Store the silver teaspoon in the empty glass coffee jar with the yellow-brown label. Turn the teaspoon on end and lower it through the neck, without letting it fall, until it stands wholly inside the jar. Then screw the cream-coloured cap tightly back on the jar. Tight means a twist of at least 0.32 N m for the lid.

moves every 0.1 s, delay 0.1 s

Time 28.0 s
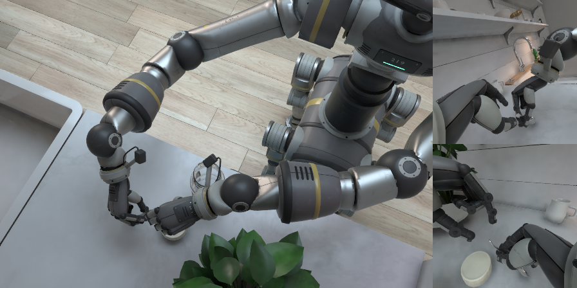C568 R458741302556580478463500407000t513535604i520542605m505541605r492535548l481535544e480721400 L466725301449585513579540547014t513480605i513442605m505463562r492466556l482468550e586696313

L500501500500501500500
hold
L500500500
hold
L499501500
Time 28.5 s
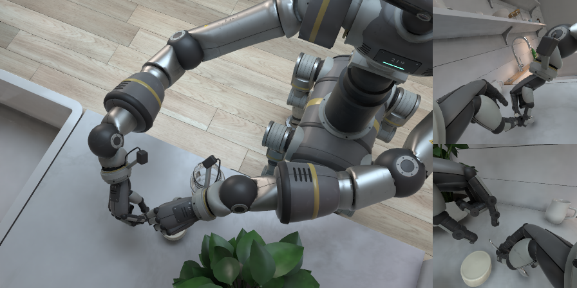C568 R458741302555580478463500407000t513535604i520542605m505541605r492535548l481535544e479721400 L466726301450585513579540546014t513480605i513442605m505463562r492466556l482468550e585697313

L498504501
L496507502500499500500
L495509502
L495509502
L496508501
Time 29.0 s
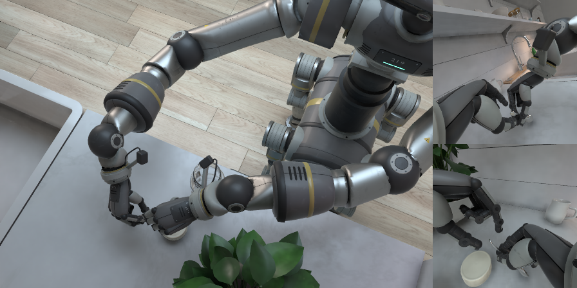C568 R458741302555580478463500407000t513535604i520542605m505541605r492535548l481535544e480721400 L464729302449585513579540547014t513480605i513442605m505463562r492466556l482468550e583698315

L497506502
L498504501
L499502500
hold
hold
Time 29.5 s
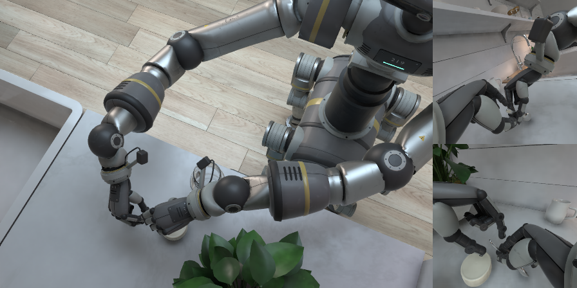C568 R458741302555580478463500407000t513535604i520542605m505541605r492535548l481535544e480721400 L463732302450585513579540547014t513480605i513442605m505463562r492466556l482468550e582700317

Lt500497500i500502500
L500500499t500493500i500505500
Li500505500
Lt500494500i500506500
Lt500495500i500506500
Lt500495500i501506500
Lt500494500i501506500
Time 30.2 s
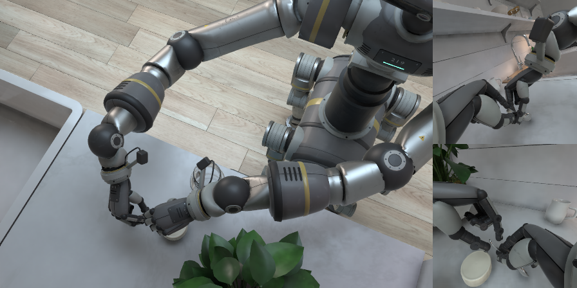C568 R458741302555580478463500407000t513535604i520542605m505541605r492535548l481535544e479721400 L463732302449585513579540547002t513471605i513449606m505463562r492466556l482468550e582700317

Lt500494500i501506500
Lt500497499
Lt500493497i501507497m500500499r500500499l500500499
Lt501488495i502513495m500500497r500500497l501500498
Lt502484493i503515493
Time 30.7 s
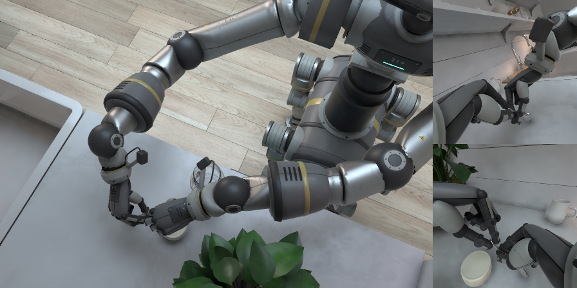C568 R458741302555580478463500407000t513535604i520542605m505541605r492535548l481535544e480721400 L463732302449585513579540547000t513467605i514455606m505463562r492466556l482468550e582700317

Lt502485494m500500497r500500498l501499498
Lm500500497r500500498l501500498
Lr500500498
Lm500500497r500500498l500500498
hold
Rt500500499i500502500m501503500r500500501l501500501 Lm500500498r500500498l500500498
Rt500490501i501511502m501512501r500499504l501499503 Lm500500498r500500498l500500498
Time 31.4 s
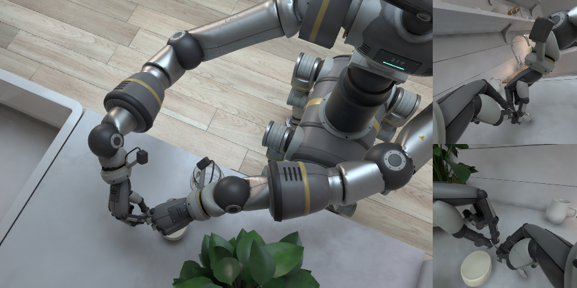C568 R458741302555580478463500407000t513535604i520542605m505541605r492535548l481535544e479721400 L463732302449585513579540547000t512466604i514456605m505463556r492466551l482467546e582700317

Rt500483501i501517501m500516501r500498504l501498505
Rt500484501i500516500m500516500r500499505l500499502
Ri500510499m500511500r500500504l500500501 Lm500499498r500499499l500499499
Rr500500502l500500501
Rm500502500l500499502
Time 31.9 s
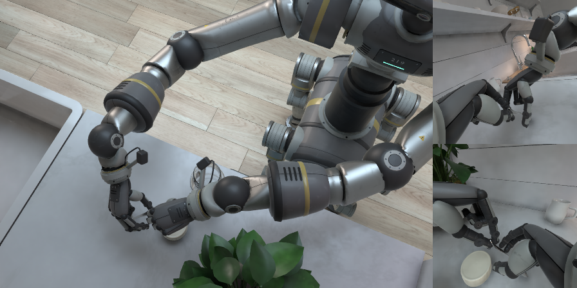C568 R458741302555580478463500407029t513518605i520560606m505560605r492534554l482533548e479721400 L463732302449585513579540547000t512466604i514456605m505463554r492466549l482467544e582700317

Rl500500501
Rl500500501 Lt503485494r500499499l500499500
hold
R501500501
hold
R501500501
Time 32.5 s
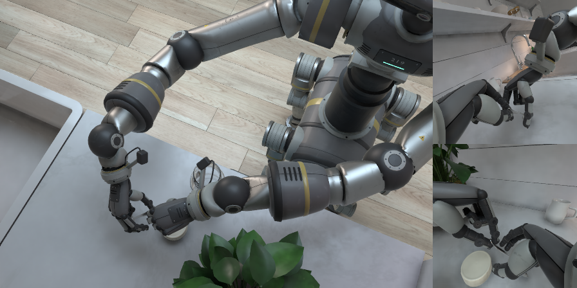C568 R458741302555580478463500407032t513517605i520561606m505561605r492534555l482533550e479721401 L463732302449585513579540547000t513466604i514456605m505462552r492465547l482465543e582700317

R501500502
hold
hold
hold
R492490503t500498500i500503500m500503500
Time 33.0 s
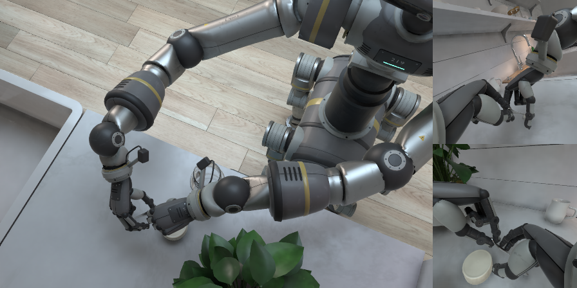C568 R459741303555580478463500407032t513517605i520561606m505561605r492534555l482533550e479721402 L463732302449585513579540547000t513466604i514456605m505462552r492465547l482465543e582700317

R484479506t500494500i500506500m500506500
R478472509499499502500t500491500i500509500m500509500
R476472509499497504500t500489500i500510500m500510500 L501499500
R482478507498492510500t500489500i500511500m500511500 L503492500
R492487503498486516500t500489500i500511500m500511500 L505482500
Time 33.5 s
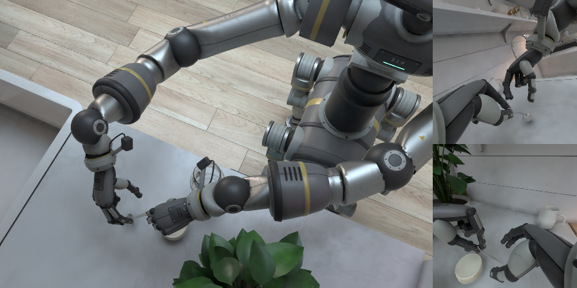C568 R450731306553582479465498406050t513508605i520571606m505571606r492534555l482533550e478716399 L463732302449585513579540547000t513466604i514456605m505462552r492465547l482465543e582700317

R497492501497483519500t500489500i500511500m500511500 L510472505499499498500
R498494501497483520500t500490499i499507500m500510500 L515465510498498495500
R498494502497483520500i499505499 L518461512497497493500
R498493502496483520500 L519459513497497493500
R499494501496482520500 L520459514497497493500
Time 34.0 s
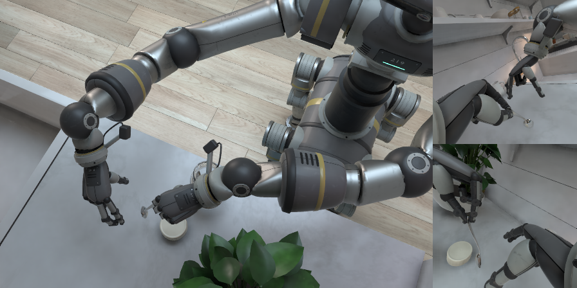C568 R446726308528595486496487401080t512492604i520586605m506587606r492534555l482533550e477712396 L470717305454589509580536548000t513466604i514456605m505462552r492465547l482465543e587688311

R499495502497482521500 L520459514497497492500
R499494502497483520500 L519459514496496492500
R498494502497483520500 L519459514496496492500
R498495502497483520500 L520460514497497492500
R498495502497483519500e497496507 L521463514497498493500e509464510
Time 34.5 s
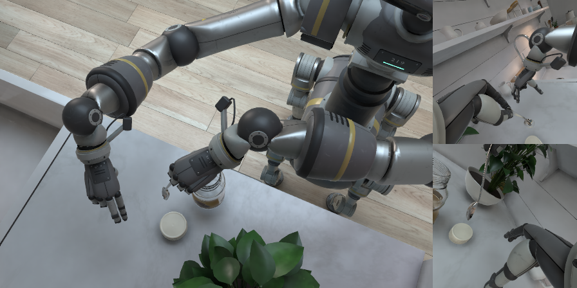C568 R445723308495599484534487407080t512491604i520587605m506588606r492534555l482533550e477710396 L481694312467594500581529551000t513466604i514456605m505462552r492465547l482465543e592670310

R498496503497485517500 L523471515497498494500e512466507
R498496503497489513500 L525479517498498495500e515474503
R499498501499493508500 L528489517499498496500
R500500500500497504500 L529497517499499497500
R500501499500499501500 L526500515
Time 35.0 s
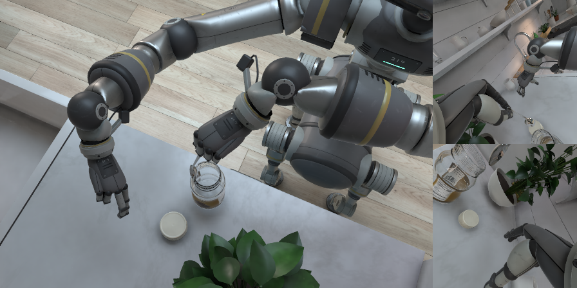C568 R443721309473593476558496418080t512491604i520587605m506588606r492534555l482533550e476709399 L494681321476597494581523554000t513466604i514456605m505462552r492465547l482465543e600654312

R500500500 L520499512500500499500
L512499508500499499500
L505500504
L501500501500500499500
hold
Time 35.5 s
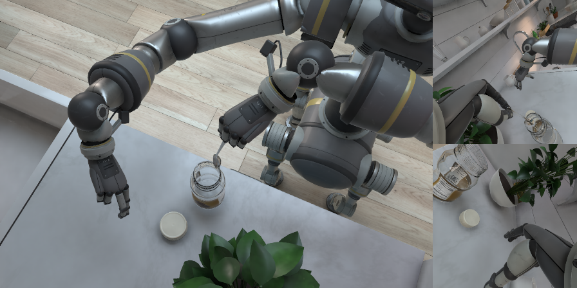C568 R443721309472593476558496419080t512491604i520587605m506588606r492534555l482533550e476709399 L504681326478597493581522554000t513466604i514456605m505462552r492465547l482465543e606651310

L500500500
hold
L500502500
L498508498498500503500
L495515496496500505500
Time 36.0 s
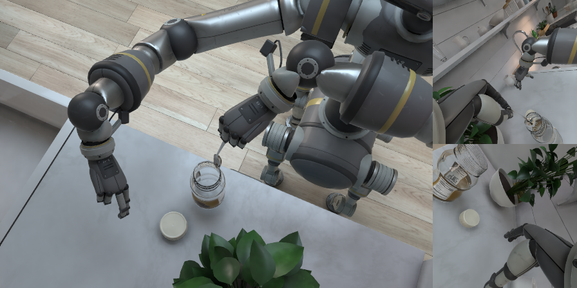C568 R443721309472593476558496419080t512491604i520587605m506588606r492534555l482533550e476709399 L504681326479598493581521554000t513466604i514456605m505462552r492465547l482465543e606651310

R500500500 L493521494
L491524494500500500500
L489527493502500497500
L489528493503500495500
L490528493503500494500
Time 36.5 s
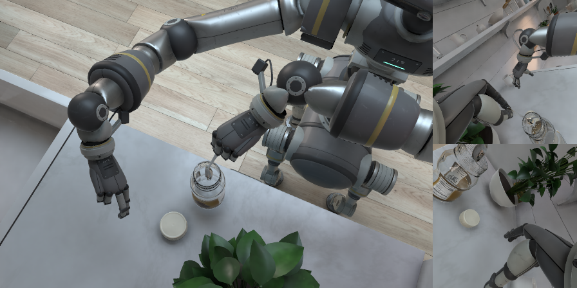C568 R443721309472593476558496419080t512491604i520587605m506588606r492534555l482533550e476709399 L500692323477597491581524554000t513466604i514456605m505462552r492465547l482465543e603656308

L491527494503500494500
L492527495503500493500
L493526496503500493500e485518502
L494525497502500493500e486523501
L494525498502500492500e486521503
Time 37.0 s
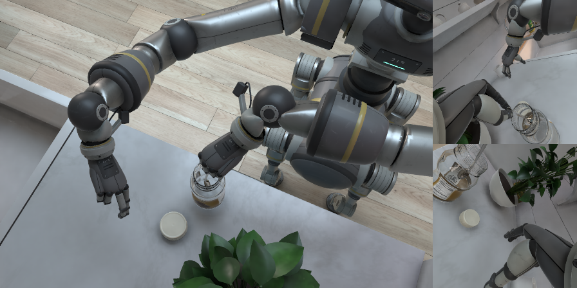C568 R443721309472593476558496419080t512491604i520587605m506588606r492534555l482533550e476709399 L495707320489599497583511555000t513466604i514456605m505462552r492465547l482465543e596665309

L496521499502500493500
L497519500501500495500
L499514498
L500512500501500499500
L500510500
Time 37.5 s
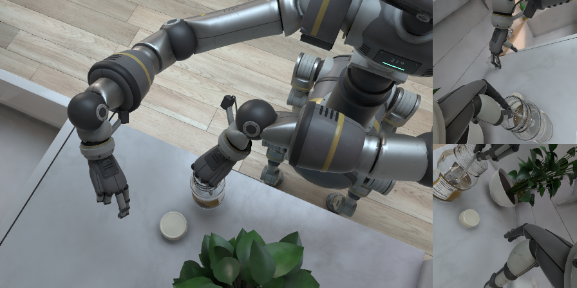C568 R443721309472593476558496419080t512491604i520587605m506588606r492534555l482533550e476709399 L494718320499600499584501555000t513466604i514456605m505462552r492465547l482465543e591673311

L499509500e498511498
L500507500e499513497
L500507500e499511498
Le499506499
L500502500
